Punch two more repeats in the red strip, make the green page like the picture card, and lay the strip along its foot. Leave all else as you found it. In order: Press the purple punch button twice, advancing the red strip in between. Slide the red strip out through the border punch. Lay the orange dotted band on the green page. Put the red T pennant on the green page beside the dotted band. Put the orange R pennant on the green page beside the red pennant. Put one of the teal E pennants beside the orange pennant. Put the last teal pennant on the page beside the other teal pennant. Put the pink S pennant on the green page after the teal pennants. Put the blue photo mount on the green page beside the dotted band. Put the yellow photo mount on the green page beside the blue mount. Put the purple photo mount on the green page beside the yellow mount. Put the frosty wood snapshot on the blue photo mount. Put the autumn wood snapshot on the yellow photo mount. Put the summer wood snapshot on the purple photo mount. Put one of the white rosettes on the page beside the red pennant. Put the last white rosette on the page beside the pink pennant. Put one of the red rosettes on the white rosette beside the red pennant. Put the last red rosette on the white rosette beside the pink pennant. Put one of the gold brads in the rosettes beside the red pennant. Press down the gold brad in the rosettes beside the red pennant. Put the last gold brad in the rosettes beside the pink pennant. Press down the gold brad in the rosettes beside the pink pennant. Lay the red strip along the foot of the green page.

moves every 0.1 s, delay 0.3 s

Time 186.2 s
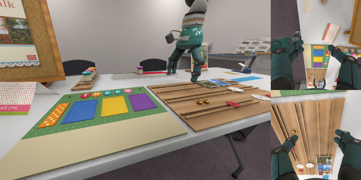C524 R547520337499600501474499597102t500441646i512560646m488559646e610451301 L409471281500600500474500597067t500543646i512459646m488459646e371429220 E486524

R557500525
R557501525
R558503525
R557506524e502500497
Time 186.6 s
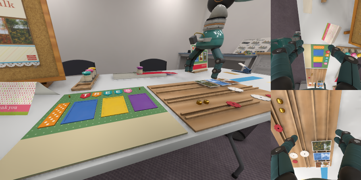C524 R572520348500600501474499597103t500440646i512560646m488560647e619450291 L409470281500600500474500597067t500543646i512459646m488459646e371429220 E486524

R550511522
R542516518
R527520511
R513517506
